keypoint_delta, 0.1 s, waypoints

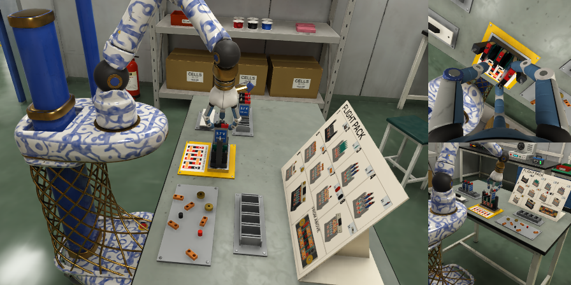R 45 504 937, 0 97 26, -7 26 -96, 48, tips 0 -31 147, 28 16 147, -29 16 147. Base. Camera 658, 2 53 85, 100 -4 0

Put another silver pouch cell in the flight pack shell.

R501506499498504486500496515t500500500i477497492m525495491 B500500500
